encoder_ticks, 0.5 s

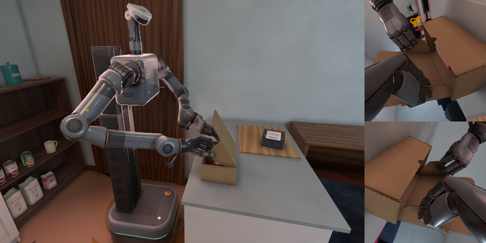R joints -31 52 -17 126 25 5 -69, 476 -269 141, 96 -13 -26, 15 99 6, 0, tips 17 35 122, 24 48 122, 6 48 125, -13 53 119. L joints 30 35 -79 108 -45 -43 17, 486 -81 148, 93 3 -36, -5 100 -6, 0, tips 17 -35 123, 24 -48 124, 6 -50 123, -13 -52 119. Torso joints 654. Base. Camera 476 -1034 597, -16 91 -37, 99 17 -1
1692,2641,1859,3479,2327,2102,1263,0,17,35,122,24,48,122,6,48,125,-13,53,119,2390,2447,1151,3282,1540,1554,2236,0,17,-35,123,24,-48,124,6,-50,123,-13,-52,119,654,0,0,2048

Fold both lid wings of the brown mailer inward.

1705,2694,1807,3390,2295,2275,1221,0,20,60,112,23,35,115,6,37,118,-13,53,119,2360,2482,1148,3226,1327,1633,2327,0,17,-33,123,24,-49,124,6,-51,123,-13,-54,119,654,0,0,2048
